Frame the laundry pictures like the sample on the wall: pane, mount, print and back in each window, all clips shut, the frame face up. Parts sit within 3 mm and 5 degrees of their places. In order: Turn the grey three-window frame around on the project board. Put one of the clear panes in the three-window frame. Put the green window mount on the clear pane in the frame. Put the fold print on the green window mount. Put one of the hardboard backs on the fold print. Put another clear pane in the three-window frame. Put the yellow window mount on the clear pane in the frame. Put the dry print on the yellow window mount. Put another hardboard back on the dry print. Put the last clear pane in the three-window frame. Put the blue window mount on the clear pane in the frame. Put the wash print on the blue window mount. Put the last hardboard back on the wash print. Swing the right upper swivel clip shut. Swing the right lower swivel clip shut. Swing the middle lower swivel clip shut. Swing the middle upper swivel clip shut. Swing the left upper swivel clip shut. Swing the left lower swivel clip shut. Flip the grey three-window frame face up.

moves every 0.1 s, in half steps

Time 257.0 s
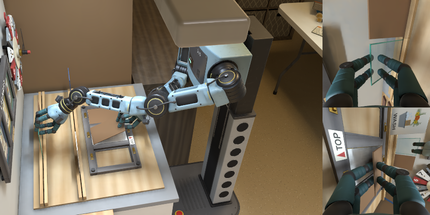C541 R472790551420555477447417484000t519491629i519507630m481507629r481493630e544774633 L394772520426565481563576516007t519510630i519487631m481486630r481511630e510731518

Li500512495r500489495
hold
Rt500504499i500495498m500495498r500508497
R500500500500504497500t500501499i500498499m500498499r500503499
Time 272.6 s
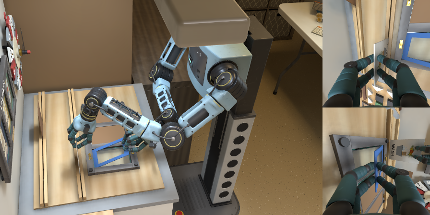C541 R480791519420556480445417488000t519492631i519507631m481508630r481492630e515762606 L434771502464593491590538523000t519508630i519494631m481493631r481508631e524745491

R502500501505500491500t500496499i500504500m500504500r500496500
R496500502506500484500t500488500i500513500m500513500r500488500e490492494
R487500500506500474500t500486500i500515500m500514500r500487500e478482489
R483502499508500465500t500490501i500511500m500511501e473478485
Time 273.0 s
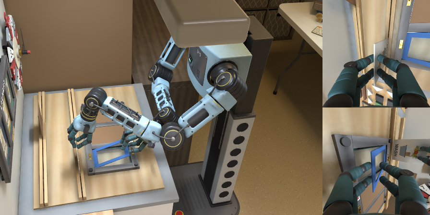C541 R480791519423562482440421485014t519484630i519515631m481515630r481485631e513760605 L434771502464593491590538523000t519508630i519494631m481493631r481508631e524745491

R487506497511500459500e480478483
R493508499510500456500e484480482
R500508500510500456500e481478482
R506508502509500458500e482478485
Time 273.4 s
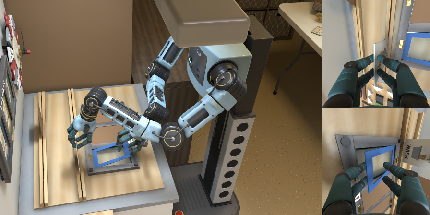C541 R478793518443581487421441481029t519477631i519523631m481523631r481477631e510757602 L434771502464593491590538523000t519508630i519494631m481493631r481508631e524745491

R510508503508500462500
R513506506507500472500
R518504507
R522494508
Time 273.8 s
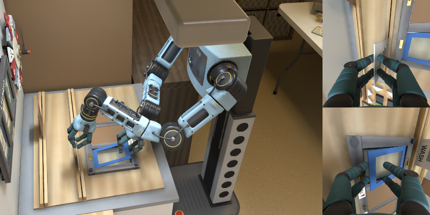C541 R480795519459590490412457479029t519477631i519523631m481523631r481477630e509755600 L434771502464593491590538523000t519508630i519494631m481493631r481508631e524745491

R524484509
R513476522499500502500
R495474543498500506500
R475472570498500509500
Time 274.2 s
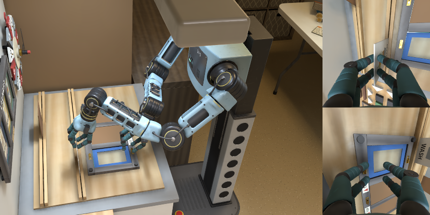C541 R483792521458590490412457479029t519477631i519523631m481523631r481477630e509756603 L434771502464593491590538523000t519508630i519494631m481493631r481508631e524745491

R459468593497500513500
R450462607497500513500
R446460611497500516500e465504604
R438456602497500516500e465494598
